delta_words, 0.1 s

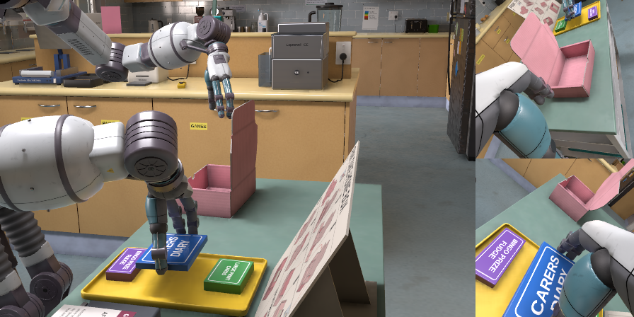R -124 422 951, 6 100 1, 17 -2 99, 119, tips 22 -19 148, 30 136 150, 6 136 152. L -65 293 1670, 0 100 0, -29 0 96, 119, tips 21 13 152, 30 -130 153, 5 -130 155. Base. Camera 1269, 0 26 97, 100 2 0

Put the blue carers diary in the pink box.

R left 1 up 20 away 7 tipaway 0t498506501i500493503m500491502 L right 0t500499501i500500500m500500500 B500500500
